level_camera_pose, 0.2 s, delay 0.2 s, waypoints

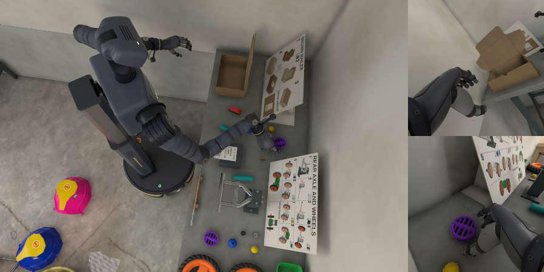R 381 1365 469, 55 82 14, 24 0 -97, 60, tips 15 -4 124, 15 97 125, 6 43 74, -10 40 66, -22 39 59. L -110 1231 974, 64 77 9, -76 64 -10, 60, tips 15 -9 125, 21 -84 125, 4 -84 125, -12 -85 122, -28 -87 109. Base. Camera 1386, 0 94 35, 100 0 0
R595841367555582514524500403060t500500500i500500500m500500500r500500500l500500500 L472808493564577509424564490060t500500500i500500500m500500500r500500500l500500500 B500500500

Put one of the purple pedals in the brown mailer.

R601842368555582514524500403060 Lm500499500 B500500501
